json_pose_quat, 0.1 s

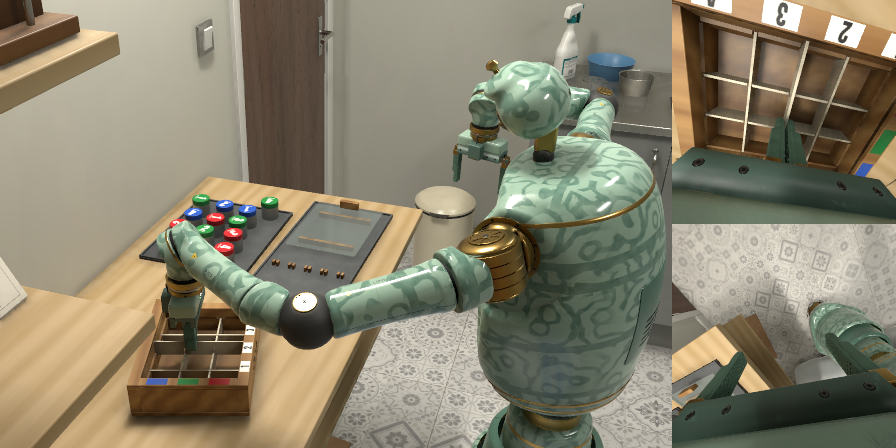R 341 -353 990, 0 0 -100, -100 8 0, 110. L 582 436 915, 0 1 -100, -53 85 1, 2. Base. Camera -265 1297 1820, 46 -75 -48, -85 -53 1
{"right": {"position": [0.341, -0.353, 0.990], "rotation": [0.001, -0.679, 0.734, -0.001], "gripper": 0.110}, "left": {"position": [0.582, 0.436, 0.915], "rotation": [0.002, -0.276, 0.961, 0.003], "gripper": 0.002}, "base": [0.000, 0.000, 0.000]}

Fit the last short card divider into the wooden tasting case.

{"left": {"position": [0.582, 0.435, 0.895], "rotation": [0.001, -0.275, 0.961, 0.002], "gripper": 0.000}}
